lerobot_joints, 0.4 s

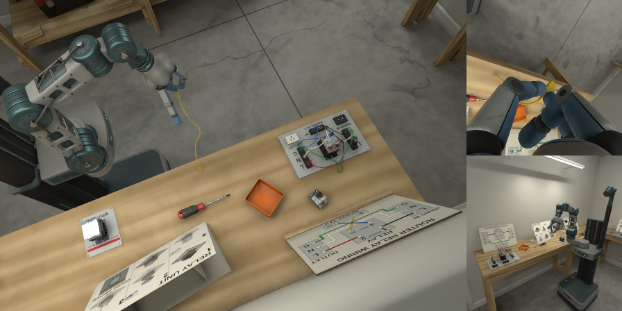R joints 63 -72 -7 91 5 76 18, 505 -107 1170, 34 3 -94, 91 -26 33, 1, tips 0 -9 157, -24 0 99, 0 10 155, -127 0 135. Torso joints 572. Base. Camera 519 -735 1996, 7 38 -92, 93 -36 -7
{"j1.pos": 63.2, "j2.pos": -71.6, "j3.pos": -7.3, "j4.pos": 91.0, "j5.pos": 5.3, "j6.pos": 76.0, "j7.pos": 18.0, "grip.pos": 0, "thumb_x.pos": 0.0, "thumb_y.pos": -9.1, "thumb_z.pos": 157.4, "index_x.pos": -23.9, "index_y.pos": 0.0, "index_z.pos": 99.0, "middle_x.pos": 0.0, "middle_y.pos": 10.5, "middle_z.pos": 155.5, "ring_x.pos": -126.6, "ring_y.pos": 0.0, "ring_z.pos": 135.3, "t1.pos": 572.4, "forward.pos": 0.0, "left.pos": 0.0, "turn_left.pos": 0.0}

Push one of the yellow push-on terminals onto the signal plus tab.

{"j1.pos": 56.8, "j2.pos": -67.8, "j3.pos": -8.4, "j4.pos": 86.5, "j5.pos": 11.0, "j6.pos": 84.1, "j7.pos": 18.4, "grip.pos": 0, "thumb_x.pos": 0.0, "thumb_y.pos": 1.1, "thumb_z.pos": 151.9, "index_x.pos": -24.1, "index_y.pos": 0.0, "index_z.pos": 99.0, "middle_x.pos": 0.0, "middle_y.pos": -0.6, "middle_z.pos": 149.4, "ring_x.pos": -127.2, "ring_y.pos": 0.0, "ring_z.pos": 134.7, "t1.pos": 572.4, "forward.pos": -0.1, "left.pos": 0.0, "turn_left.pos": 0.0}
